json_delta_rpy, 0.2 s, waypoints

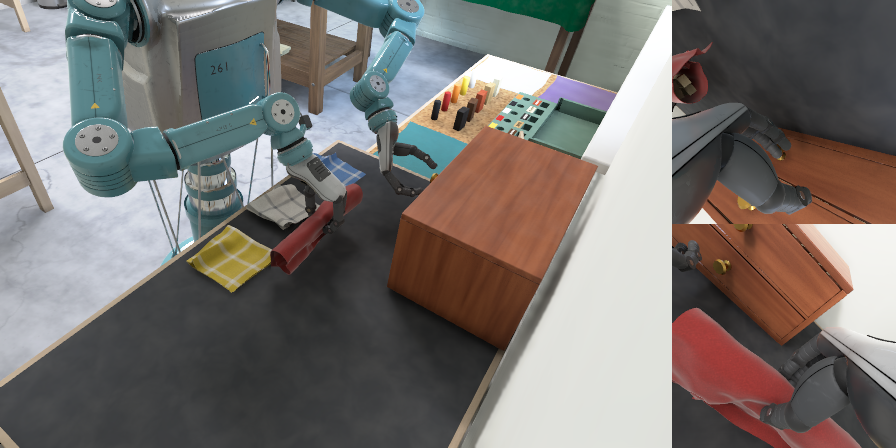R 517 -128 87, 0 0 -100, 100 5 0, 23, tips 14 21 125, 20 59 126, 4 60 127. L 591 122 93, 93 26 -27, -4 79 62, 50, tips 15 -14 124, 21 -79 125, 4 -80 125. Base. Camera 926 -669 687, -43 61 -67, 78 62 6

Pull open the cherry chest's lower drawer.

{"right": {"position": {"x": 4.6, "y": -36.0, "z": -1.0}, "rotation": {"roll": 0.0, "pitch": 0.0, "yaw": -0.1}, "grip": 0.09, "thumb": {"thumb_x": 2.4, "thumb_y": 25.8, "thumb_z": -6.9}, "index": {"index_x": -0.3, "index_y": -14.5, "index_z": -5.7}, "middle": {"middle_x": 1.2, "middle_y": -8.9, "middle_z": -3.9}}, "left": {"position": {"x": 4.7, "y": -17.1, "z": -8.1}, "rotation": {"roll": 0.0, "pitch": 0.0, "yaw": -0.1}, "thumb": {"thumb_x": 0.1, "thumb_y": -0.1, "thumb_z": 0.0}, "middle": {"middle_x": 0.1, "middle_y": 0.4, "middle_z": 0.0}}}
